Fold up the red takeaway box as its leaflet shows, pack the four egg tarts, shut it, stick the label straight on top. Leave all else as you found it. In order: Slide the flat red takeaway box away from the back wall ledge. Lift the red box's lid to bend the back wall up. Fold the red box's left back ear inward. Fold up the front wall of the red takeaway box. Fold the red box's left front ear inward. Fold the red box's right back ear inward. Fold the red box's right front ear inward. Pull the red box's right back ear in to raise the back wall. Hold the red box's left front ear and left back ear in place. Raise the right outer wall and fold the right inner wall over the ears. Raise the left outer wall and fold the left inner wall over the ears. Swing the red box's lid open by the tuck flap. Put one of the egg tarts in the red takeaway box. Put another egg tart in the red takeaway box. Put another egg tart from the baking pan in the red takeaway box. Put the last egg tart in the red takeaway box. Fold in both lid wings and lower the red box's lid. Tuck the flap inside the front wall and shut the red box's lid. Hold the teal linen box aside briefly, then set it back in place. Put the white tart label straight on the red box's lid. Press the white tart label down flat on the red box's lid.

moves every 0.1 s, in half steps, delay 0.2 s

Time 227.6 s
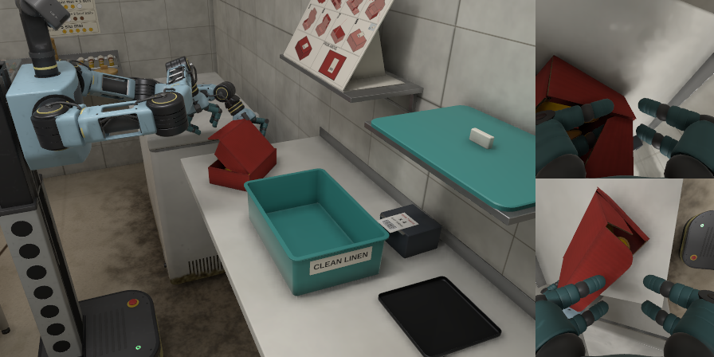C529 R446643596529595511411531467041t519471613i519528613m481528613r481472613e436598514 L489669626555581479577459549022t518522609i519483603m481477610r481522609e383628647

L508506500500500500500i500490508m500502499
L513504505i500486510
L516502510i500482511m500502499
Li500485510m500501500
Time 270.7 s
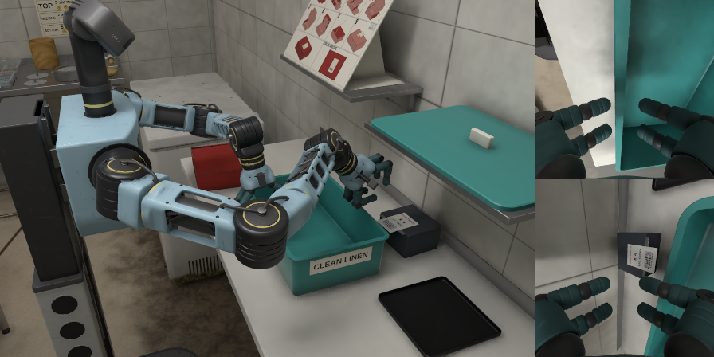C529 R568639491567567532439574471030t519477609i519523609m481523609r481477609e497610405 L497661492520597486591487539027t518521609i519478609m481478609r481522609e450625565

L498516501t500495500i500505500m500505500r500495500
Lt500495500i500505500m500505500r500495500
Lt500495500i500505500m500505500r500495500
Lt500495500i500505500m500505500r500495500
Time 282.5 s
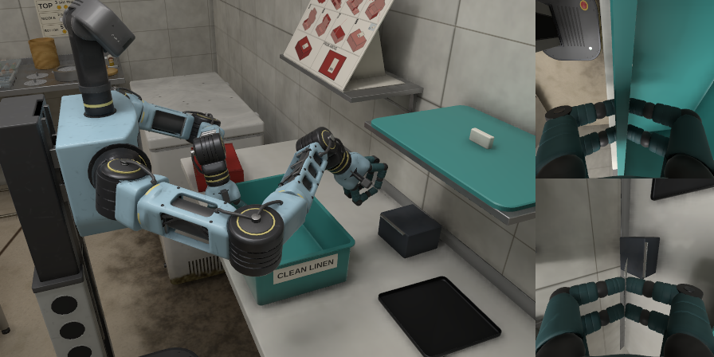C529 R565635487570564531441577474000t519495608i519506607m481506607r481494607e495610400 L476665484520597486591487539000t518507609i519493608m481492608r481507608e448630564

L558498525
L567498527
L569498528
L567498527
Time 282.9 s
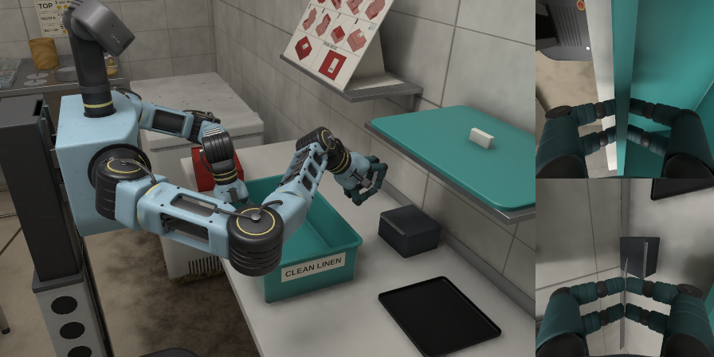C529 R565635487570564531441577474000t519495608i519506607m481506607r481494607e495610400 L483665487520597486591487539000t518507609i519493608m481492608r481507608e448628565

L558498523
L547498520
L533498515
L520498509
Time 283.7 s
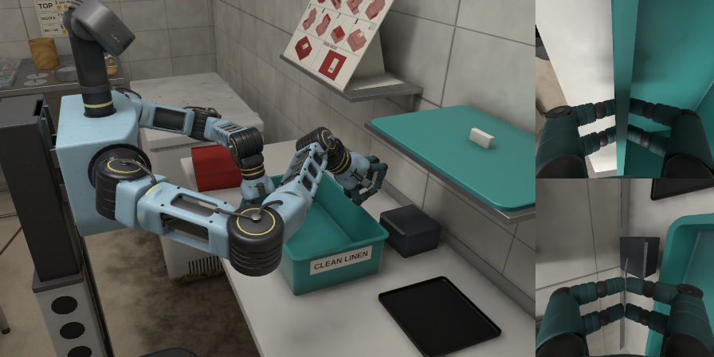C529 R565635487570564531441577474000t519495608i519506607m481506607r481494607e495610400 L498665492520597486591487539000t518507609i519493608m481492608r481507608e449626565

hold
Lt500498499i500503498m500503499r500497499
Lt500499500i500499500m500499500r500499500
L496498501t500502500i500498500m500498500r500502500
Lt500504500i500496500m500496500r500504500
Lt500512500i500490500m500490500r500511500
Lt500520503i500481504m500481503r500520503
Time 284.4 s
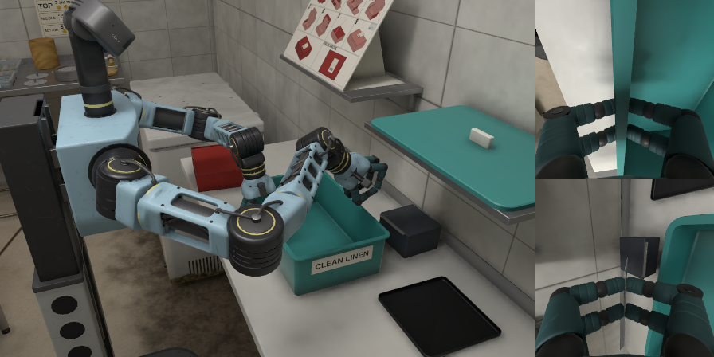C529 R565635487570564531441577474000t519495608i519506607m481506607r481494607e495610400 L498665492520597486591487539002t518508609i519491608m481490609r481509609e449626565

Lt500527514i500471519m500471518r500530518
Lt500532520i500463521m500463521r500537521
Lt500538516i500463517m500464517r500536517
Li500475507
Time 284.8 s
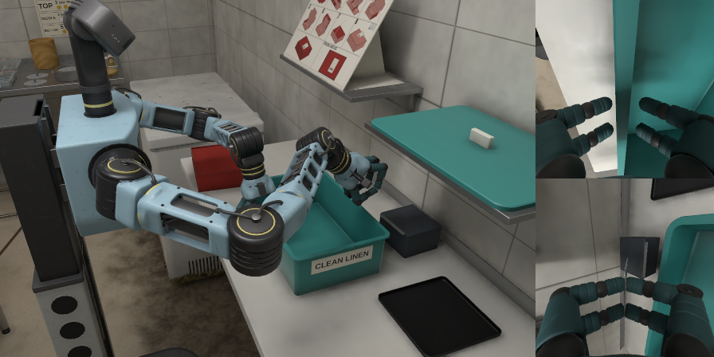C529 R565635487570564531441577474000t519495608i519506607m481506607r481494607e495610400 L498665492520597486591487539049t519533619i519468620m481468620r481532620e449626565

Li500484501m500484501r500516501
hold
hold
hold
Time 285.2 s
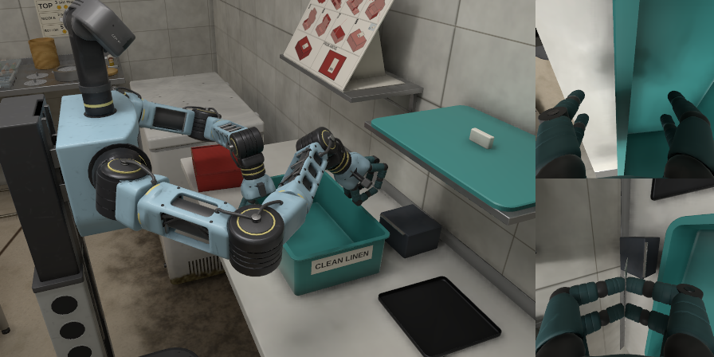C529 R565635487570564531441577474000t519495608i519506607m481506607r481494607e495610400 L498665492520597486591487539112t519566631i519436631m481436631r481563631e449626565

Ri500496498m500496498r500506495
hold
L496498501
L494496500
L494494500
L494492500
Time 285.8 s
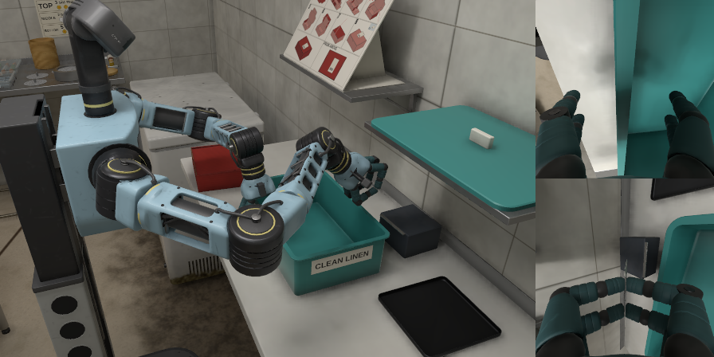C529 R565635487570564531441577474000t519495608i519506608m481506608r481494607e495610400 L497665492520597486591487539112t519566631i519434631m481434631r481566631e449626565

L496488499
L496480499
L496462501
L498438501
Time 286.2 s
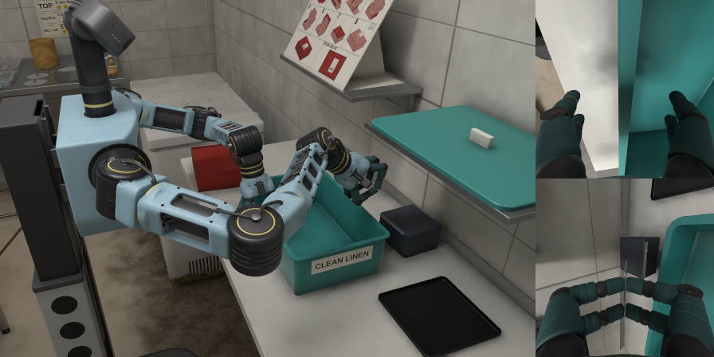C529 R565635487570564531441577474000t519495608i519506608m481506608r481494607e495610400 L497663492520597486591487539112t519566631i519434631m481434631r481566631e450626565

L497420503
L499408506
R486498507 L496416526501500502500
R465496516500502498500 L494434558505502503500
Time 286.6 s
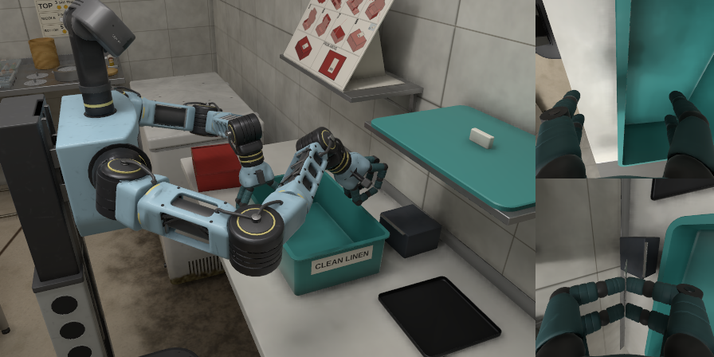C529 R565635487570564531441577474000t519495608i519506608m481506608r481494607e495610400 L497653492520597485591487539112t519566631i519434631m481434631r481566631e451621565

R437496530501502496500 L490452590509502506500e482462555
R409496541501504496500 L488466614511502507500e470460573
R391496549501504494500 L487474627510502509500e458450584
R382496553501506494500 L486478632510502509500e450456584
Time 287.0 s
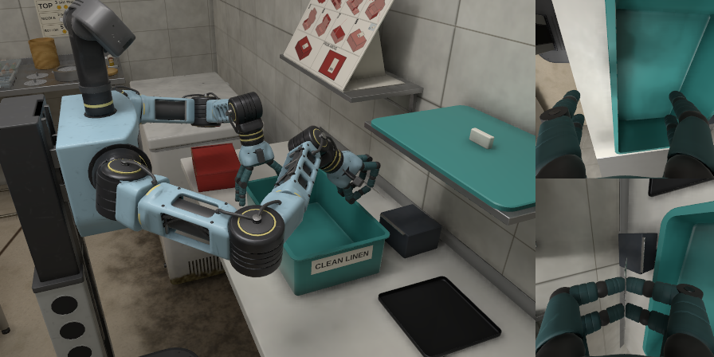C529 R558635490571563530442578475000t519495608i519506608m481506608r481494607e495611401 L496644503518598489592488538112t519566631i519434631m481434631r481566631e449615572

R380496553503506495500 L485480634510502509500
R377496554503506495500 L485480634512502509500e443466572
R377498554503506495500e519504564 L485480634512504509500e441460570
R377498554501506494500 L487480635512502509500
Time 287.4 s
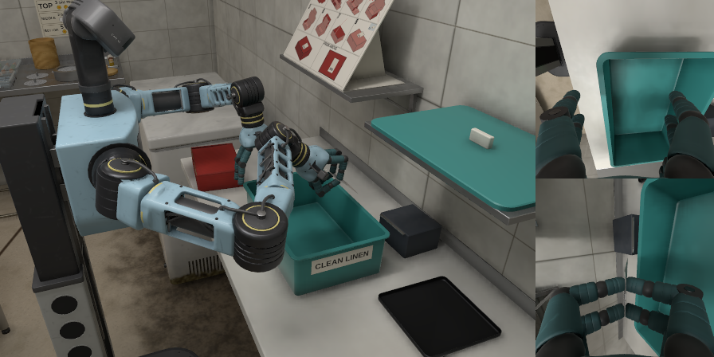C529 R539635498574560529444580478000t519495608i519506608m481506608r481494607e497612406 L494640524513599494593490536112t519566631i519434631m481434631r481566631e441609585

R387496550 L487480635512502509500
R401496541501504496500 L487480635512502509500
R427496529e510504550 L488484613e450468537
R456498518 L490488572507502504500
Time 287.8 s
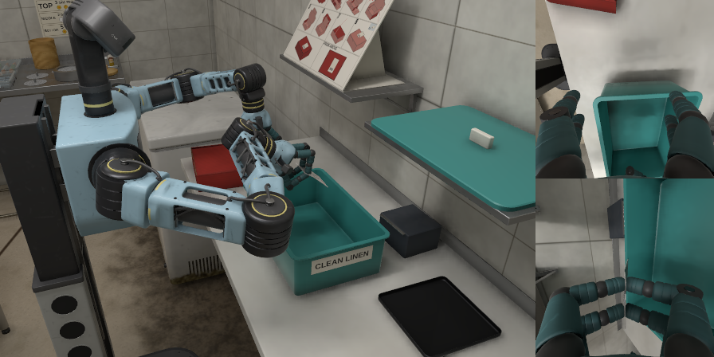C529 R522634506577558528446581480000t519495608i519506608m481506608r481494607e500613418 L492638546508600499594492534112t519566631i519434631m481434631r481566631e432604594

hold
L498496510
hold
hold
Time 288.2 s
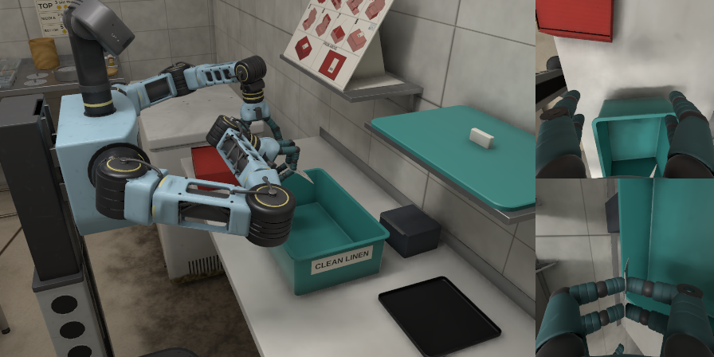C529 R516634508577557527446582481000t519495608i519506608m481506608r481494607e501613422 L491636555507600502594493533112t519566631i519434631m481434631r481566631e427601597

hold
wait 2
R499500496 L499500496
hold
hold
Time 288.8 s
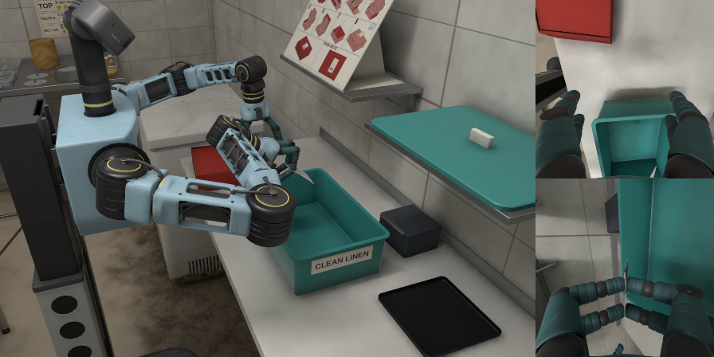C529 R516634508577558527446582481000t519495608i519506608m481506608r481494607e501613422 L491636555507600502594493533112t519566631i519434631m481434631r481566631e427601597

hold
hold
B499502500
B497508499
B495517498
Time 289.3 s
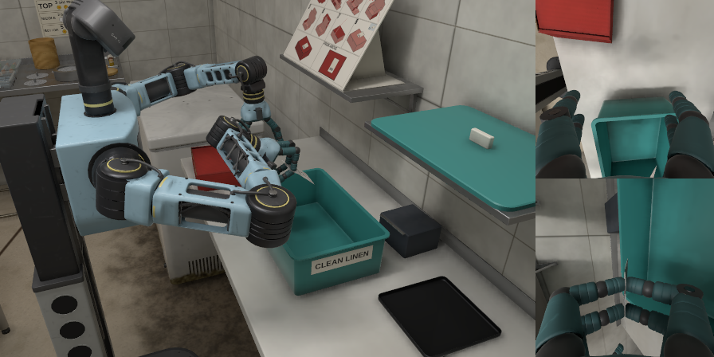C529 R517634508577558527446582481000t519495608i519506608m481506608r481494607e500613422 L491636555507600502594493533112t519566631i519434631m481434631r481566631e427601597

B492526497
B489534496
B486542495
B484549494
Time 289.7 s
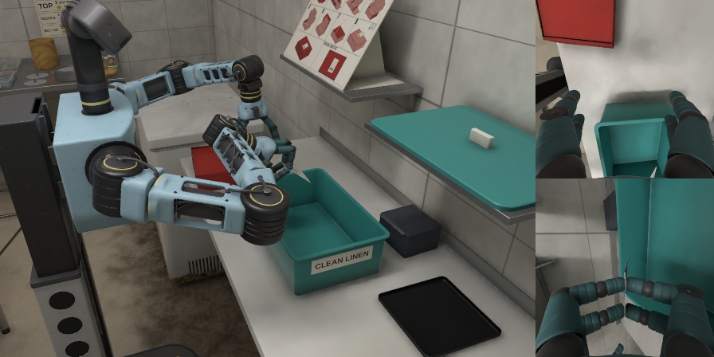C529 R512634513577558527446582481000t519495608i519506608m481506608r481494607e493613430 L487636560506600503594493532112t519566631i519434631m481434631r481566631e421601605

B482554493
B481558492
B480562492
B479565492
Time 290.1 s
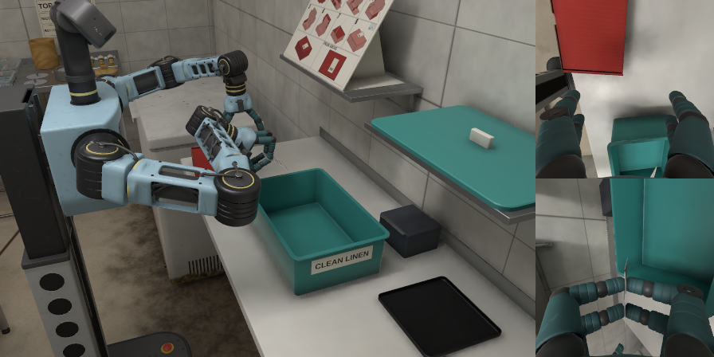C529 R498634529578558525445582482000t519495608i519506608m481506608r481494607e477613446 L474636577507600502595493530112t519566631i519434631m481434631r481566631e409601623

B478566492
B478566492
B479565492
B480563492
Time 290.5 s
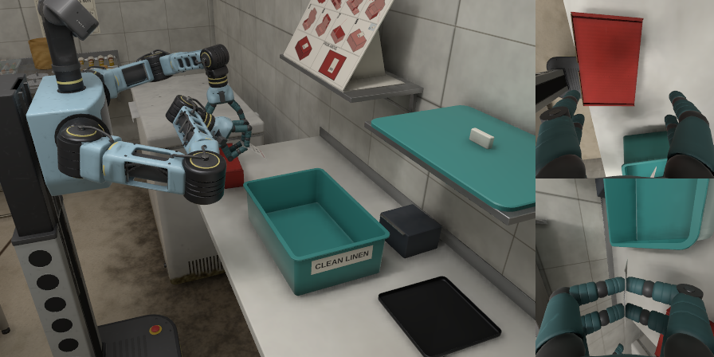C529 R480634550578558523445582483000t519495608i519506608m481506608r481494607e458613467 L457637598507600502596493528112t519566631i519434631m481434631r481566631e394601646

B481559493
B483553494
B485547494
L500498494 B487541495
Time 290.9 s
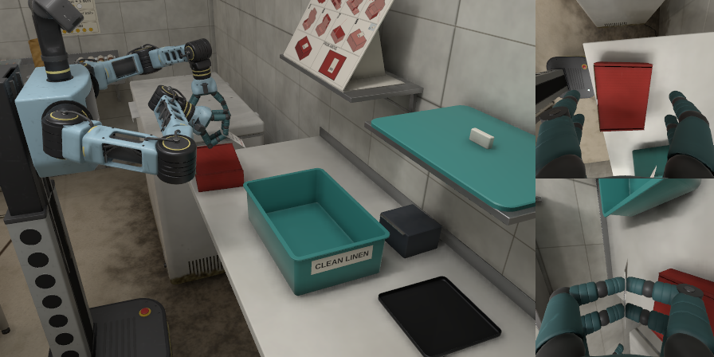C529 R465634570579558522445582484000t519495608i519506608m481506608r481494607e441613487 L443637619507600502596493526112t519566631i519434631m481434631r481566631e381601667

B489533496
B491525497
B494516498
B497508499
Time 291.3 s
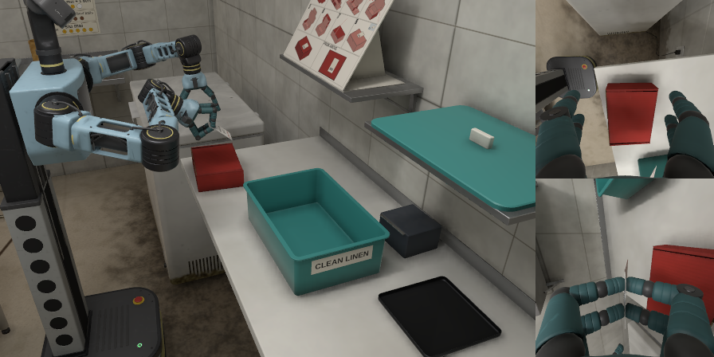C529 R455634583579558520444582485000t519495608i519506608m481506608r481494607e431613498 L434637631507600501597493525112t519566631i519434631m481434631r481566631e374601679

hold
Ri500496499m500495497r500506494
hold
hold
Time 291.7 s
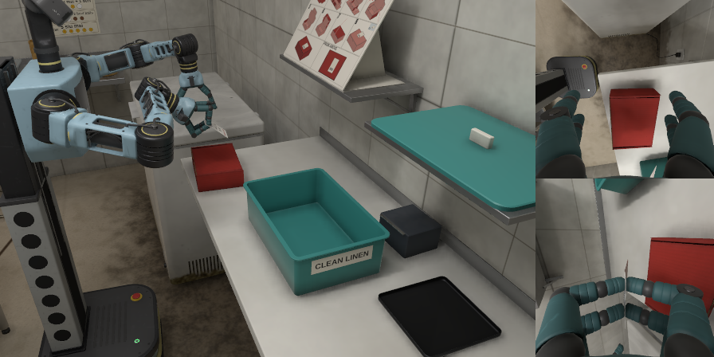C529 R453634584579558520444582486000t519495608i519506608m481506608r481494607e430613500 L432636633507600502597493524112t519566631i519434631m481434631r481566631e373601681

hold
hold
hold
hold
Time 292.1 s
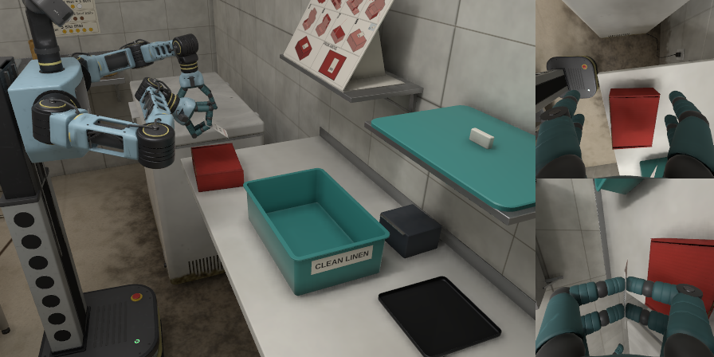C529 R453634585579558520444582485000t519495608i519507608m481506608r481494607e430613500 L432636633507600502597493524112t519566631i519434631m481434631r481566631e372601681

R496516509 L514508493
R495534521 L530518487
R493560535 L550530480
R493576546 L566540473
